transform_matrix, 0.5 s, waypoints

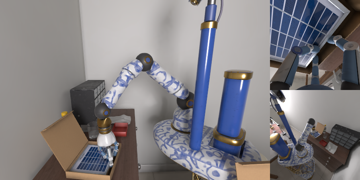R 249 431 23, -5 -4 -100, -81 -59 6, 42, tips 0 5 137, 35 21 147, -36 22 147. Camera -245 762 512, 67 -71 -23, -73 -69 0
matrix: 0.588 -0.807 -0.053 0.249 -0.809 -0.587 -0.036 0.431 -0.002 0.064 -0.998 0.023; gripper: 0.042; thumb: 0.000 0.005 0.137; index: 0.035 0.021 0.147; middle: -0.036 0.022 0.147

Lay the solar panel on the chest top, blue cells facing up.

matrix: 0.592 -0.795 -0.132 0.250 -0.806 -0.585 -0.091 0.432 -0.005 0.160 -0.987 0.037; gripper: 0.027; thumb: 0.000 0.018 0.126; index: 0.027 0.004 0.143; middle: -0.029 0.010 0.144
